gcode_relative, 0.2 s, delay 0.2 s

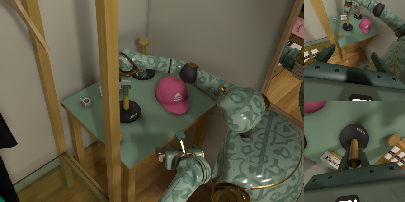R 692 -272 149, 0 0 -100, -39 92 0, 27. L 316 151 417, 42 -69 -60, -87 -50 -3, 110. Base. Camera 180 837 1349, 22 -66 -72, -93 -37 5

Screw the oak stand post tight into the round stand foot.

T1 G91 G1 X0.1 Y-0.3 Z-0.2 A-0.2 B0.2 C-3.5 S39.0
